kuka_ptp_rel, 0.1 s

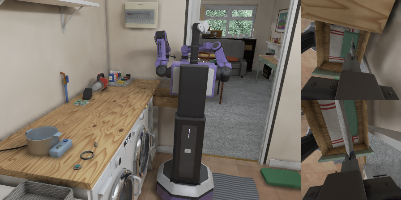R joints 130 -4 60 71 -13 -95 0, 488 73 1051, 0 -1 -100, 100 -4 0, 2. L joints 162 7 3 101 12 -72 112, 496 259 1052, 0 0 -100, 100 -4 0, 2. Torso joints 715. Base. Camera -1712 58 1509, 93 15 -33, 16 -99 1

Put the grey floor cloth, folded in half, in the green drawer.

R: PTP_REL {A1 -0.26, A2 0.03, A3 -0.28, A4 0.96, A5 -0.78, A6 1.33, A7 -0.08}
R: GRIP(3.2)
L: PTP_REL {A1 -0.27, A2 -0.01, A3 -0.17, A4 0.94, A5 -0.53, A6 1.47, A7 -0.51}
L: GRIP(3.2)
